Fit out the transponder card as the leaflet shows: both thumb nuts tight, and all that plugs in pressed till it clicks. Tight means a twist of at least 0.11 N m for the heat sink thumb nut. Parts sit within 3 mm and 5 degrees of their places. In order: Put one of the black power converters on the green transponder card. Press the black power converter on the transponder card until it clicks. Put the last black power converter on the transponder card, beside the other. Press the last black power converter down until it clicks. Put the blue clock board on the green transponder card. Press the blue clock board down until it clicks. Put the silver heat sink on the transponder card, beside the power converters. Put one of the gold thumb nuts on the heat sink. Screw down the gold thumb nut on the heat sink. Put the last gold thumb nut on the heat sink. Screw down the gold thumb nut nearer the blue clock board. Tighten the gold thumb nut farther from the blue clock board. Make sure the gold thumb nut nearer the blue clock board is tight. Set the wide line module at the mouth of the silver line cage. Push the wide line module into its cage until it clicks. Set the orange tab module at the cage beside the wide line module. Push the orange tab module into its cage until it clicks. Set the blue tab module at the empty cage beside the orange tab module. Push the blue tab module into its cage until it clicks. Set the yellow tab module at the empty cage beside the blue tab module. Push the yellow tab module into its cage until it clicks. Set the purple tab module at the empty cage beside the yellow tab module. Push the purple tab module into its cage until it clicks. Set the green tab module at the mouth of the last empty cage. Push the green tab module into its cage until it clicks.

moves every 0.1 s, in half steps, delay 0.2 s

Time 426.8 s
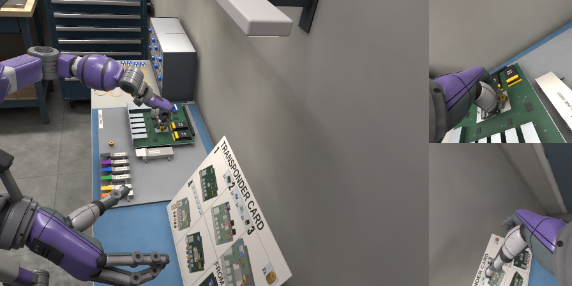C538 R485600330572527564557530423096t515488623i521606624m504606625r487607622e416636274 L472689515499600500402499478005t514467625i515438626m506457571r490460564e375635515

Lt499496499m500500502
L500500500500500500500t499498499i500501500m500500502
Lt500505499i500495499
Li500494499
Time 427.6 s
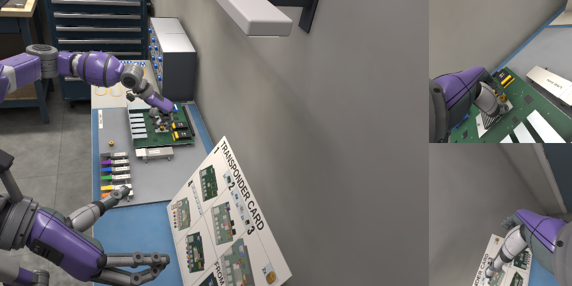C538 R485600330572527564557530423096t515488623i521606624m504606625r487607622e416636274 L472689515500600500400500493014t515474624i515432625m507457575r490459566e374635515

L500494500
L500490500
L500488500
L500486500
L500488500
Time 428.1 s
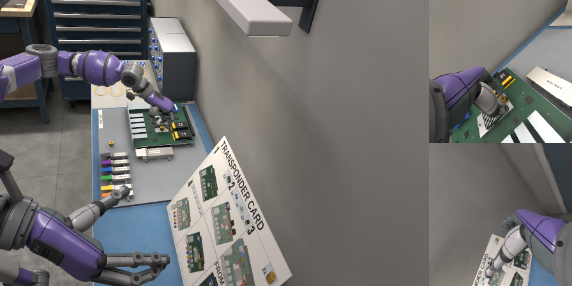C538 R485600330572527564557530423096t515488623i521606624m504606625r487607622e416636274 L472688515500600500400500493014t515474624i515432625m507457575r490459566e374634515

L500492500
L500496500
hold
hold
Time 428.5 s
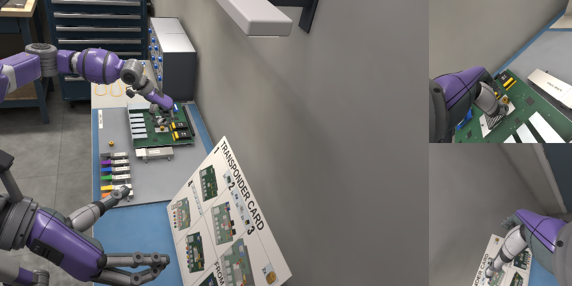C538 R485600330572527564557530423096t515488623i521606624m504606625r487607622e416636274 L472686515500600500400500493014t515474624i515432625m507457575r490459566e374634515

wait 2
L500500500500490500500t500497500i500502500
L500500500500480500500i500503500
L500500500500472500500
L501502498500464500500t500494499i500504499
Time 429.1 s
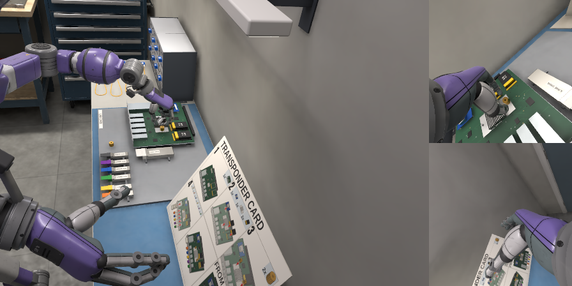C538 R485600330572527564557530423096t515488623i521606624m504606625r487607622e416636274 L473685515500600500401500488013t515472624i515433625m507457575r490459566e374634516

L501502498500460500500t502475491i503522492m500500497r500500498
L501500498500462500500t500497500i500502500m499500500r500501500
L501500498500462500500t502483493i503516494m500500498r500500499
L501502498500460500500t499512504i498490504m500500501r500500501
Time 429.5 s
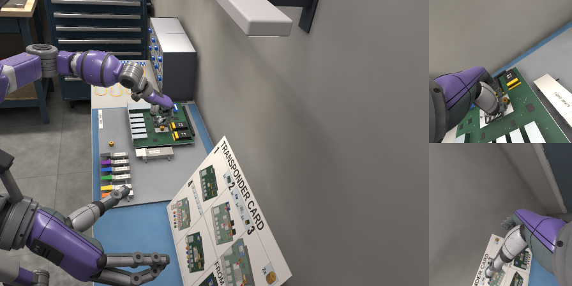C538 R485600330572527564557530423096t515488623i521606624m504606625r487607622e416636274 L473686515500600500407500463000t516458621i517446622m507457573r490459565e375635515

L500500497500460500500t499511503m500500501
L500500500500462500500r500500501
L500500500500464500500
L500500500500464500500i500499500e523500495
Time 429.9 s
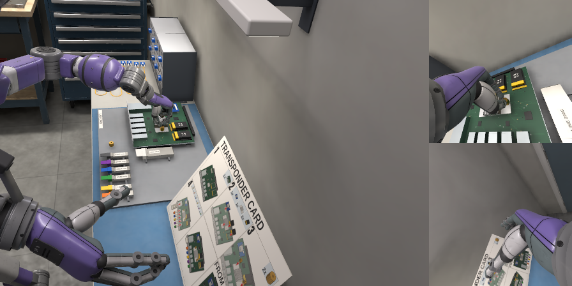C538 R485600330572527564557530423096t515488623i521606624m504606625r487607622e416636274 L473686514500600500422500437005t515467624i515438625m506457574r490460566e379637514

L501500498500468500500
L501502498502470501500
L501502498502474501500
L500500500500478500500
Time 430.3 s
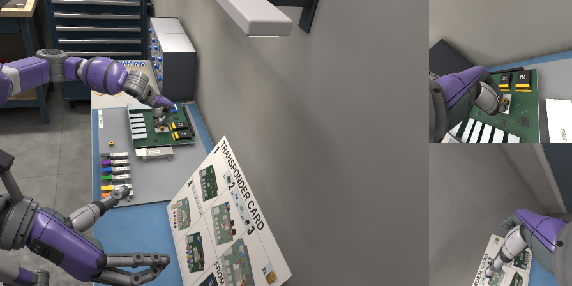C538 R485600330572527564557530423096t515488623i521606624m504606625r487607622e416636274 L473686514500600500441500419008t515470624i515437626m506457574r490460566e385637513

L500500500500480500500
L500502500500484500500
L500508500500490500500
L500516500
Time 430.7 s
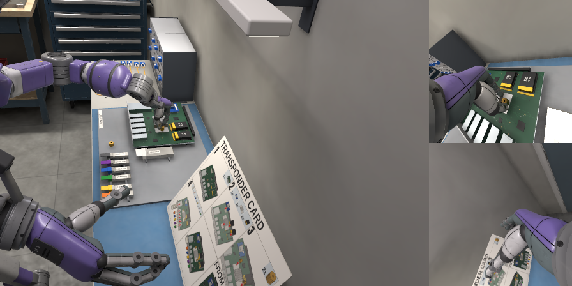C538 R485600330572527564557530423096t515488623i521606624m504606625r487607622e416636274 L473686514500600500455500411008t515470624i515437626m506457574r490460566e388638511

L500516500500498500500
L500512500
hold
hold
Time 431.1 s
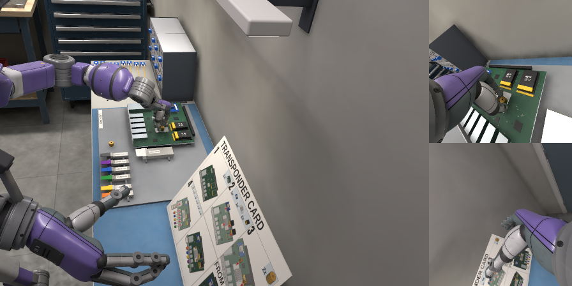C538 R485600330572527564557530423096t515488623i521606624m504606625r487607622e416636274 L473689514500600500459500409008t515470624i515437626m506457574r490460566e388640511

hold
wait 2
L500500500500502500500t500495499i500505499
Lt502479493i503520493m500500498r500500498
L500500500500502500500t501494499i501506499m500500499r499500500
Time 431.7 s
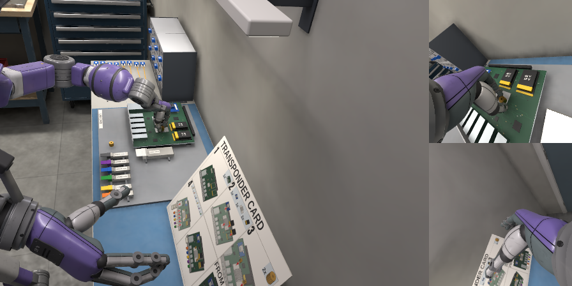C538 R485600330572527564557530423096t515488623i521606624m504606625r487607622e416636274 L473689514500600500458500409007t515469624i515438625m506457574r490460566e388640511

L500500500500510500500t502480493i503518493m500500498r500500498
L501500498500546500500t504468485i506530484m500500497r500500497
L501500498499582502500
L500500500500600500500t504473488i505526487m500500497r500500497e439474520
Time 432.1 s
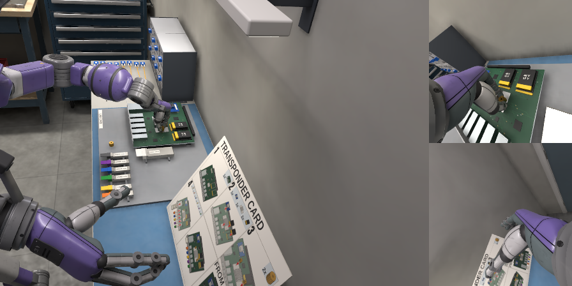C538 R485600330572527564557530423096t515488623i521606624m504606625r487607622e416636274 L473689514500600500445500416001t515465624i516441625m506456572r490460564e385639512

L500500500498602499500t503478492i504522491m500500497r500500497
L500500497498594499500t503482493i503517493m500500497
L498500499498588499500t502487496i502513496m500500497r500499497
L500500500500584500500t502493498i501508498m500500497r500499497
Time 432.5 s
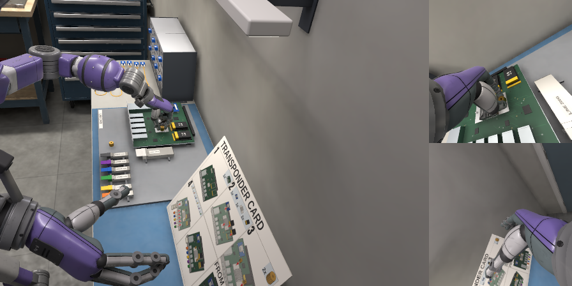C538 R485600330572527564557530424096t515488623i521606624m504606625r487607622e416636274 L473689514499600500403499475001t514465624i516441625m506456568r490460560e375635515

L501500498500584500500t502495499i500506498m500500497
L501500498500582500500t501497499i500504499r500499499
L500500497498558499500t501497499i501503499r500499501
L500500497498526499500t500498499i500502499m500500502r500500502
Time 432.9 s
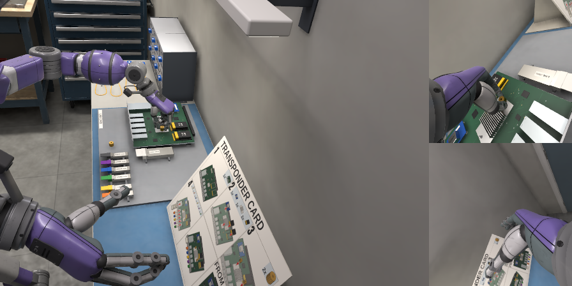C538 R485600330572527564557530423096t515488623i521606624m504606625r487607622e416636274 L473689514500600500407500536003t515466624i516440625m506456565r490459557e379637514

Lt500497499m500500503r500501503
Lt501492498i501506498
Lt502489497i502510497m500500501r500500501
Lt501495499i501504499m500500499r500499499
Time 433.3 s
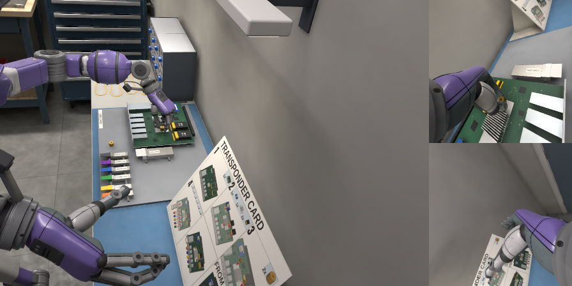C538 R485600330572527564557530423096t515488623i521606624m504606625r487607622e416636274 L473689514500600499411500546004t515467624i516440625m507456567r490459560e381637514

L500500500502496501500t500501500i500499500
L500500500502472501500t500502500i499498500r500500499
L500500500500440500500t500502500i499498500
L499500502500422500500
L497500500500418500500
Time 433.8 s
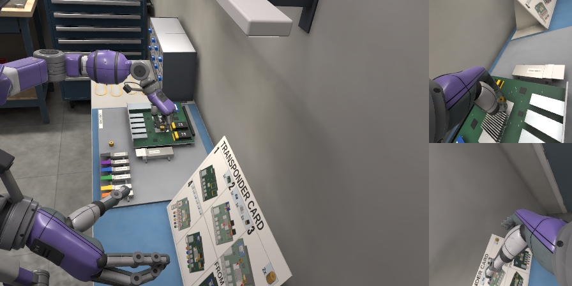C538 R485600330572527564557530423096t515488623i521606624m504606625r487607622e416636274 L473689514499600500405499532006t515468624i516439625m507456566r490458559e377636515

L501500498500416500500m500500501r500500501
L502500501501412498500e512522494
L500500503501400498500
L500500503500394500500m500500501
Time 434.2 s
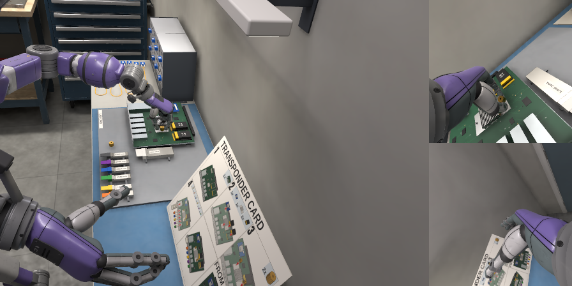C538 R485600330572527564557530423096t515488623i521606624m504606625r487607622e416636274 L473689514499600500404499472007t515469624i515437625m507456567r490458559e376637515

L502500501500390500500m500500502r500501501
L500500500501418498500r500501502
L500500500502460501500t500501500i500499500m500500502r500501503
L499500502m500501503r500500504
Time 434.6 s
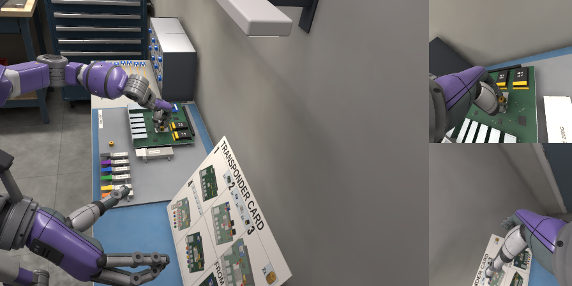C538 R485600330572527564557530423096t515488623i521606624m504606625r487607622e416636274 L473689514500600499450500413007t515469624i515437625m507457568r490459560e387643510

Lm499500504r500500504
Lm500500502
Lm500500502
Lm500500502
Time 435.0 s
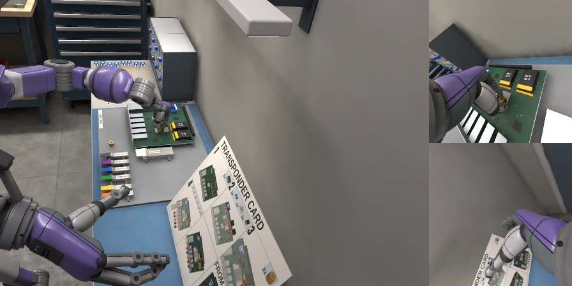C538 R485600330572527564557530423096t515488623i521606624m504606625r487607622e416636274 L473689514500600500459500409008t515470624i515436625m506457572r490460565e388643510

L501502498
Lr500500501
Lm500499501
hold
hold
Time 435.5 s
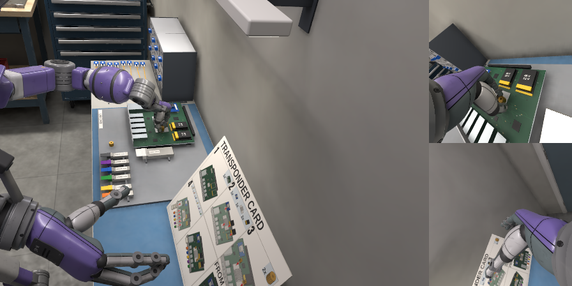C538 R485600330572527564557530423096t515488623i521606624m504606625r487607622e416636274 L473689514500600500458500409009t515470624i515436625m506457574r490460566e389643510

L499498502t500498500i500502500
L499498502500502500500t501494499i501506499m500500499r500500499
L500498500500504500500t503475491i504524490m500500497r500500497
L500500500500510500500t500499500i500501500m499500500r500501500
L500500500500544500500t502480492i504520492m500500499r500500499
